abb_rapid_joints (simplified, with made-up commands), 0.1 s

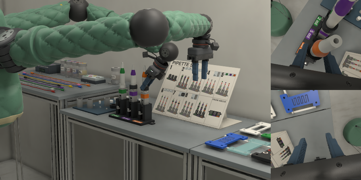R joints 123 70 -122 101 -80 87 -66, 731 -547 274, 0 0 -100, -100 -7 0, 46. L joints 106 -8 -120 69 117 -102 0, 761 -182 175, -21 54 -82, 93 37 0, 36. Torso joints 707. Camera -619 -1731 591, 64 74 -20, 76 -65 0
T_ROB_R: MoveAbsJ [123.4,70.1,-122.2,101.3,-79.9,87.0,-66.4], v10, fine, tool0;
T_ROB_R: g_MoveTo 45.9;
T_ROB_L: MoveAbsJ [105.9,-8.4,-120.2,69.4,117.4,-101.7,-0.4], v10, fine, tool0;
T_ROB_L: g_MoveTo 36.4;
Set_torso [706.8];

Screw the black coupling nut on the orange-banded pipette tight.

T_ROB_R: MoveAbsJ [123.3,70.1,-122.2,101.3,-80.0,86.9,-66.4], v10, fine, tool0;
T_ROB_L: MoveAbsJ [107.0,-8.7,-120.7,71.9,113.4,-100.2,-7.3], v100, fine, tool0;
T_ROB_L: g_MoveTo 31.6;
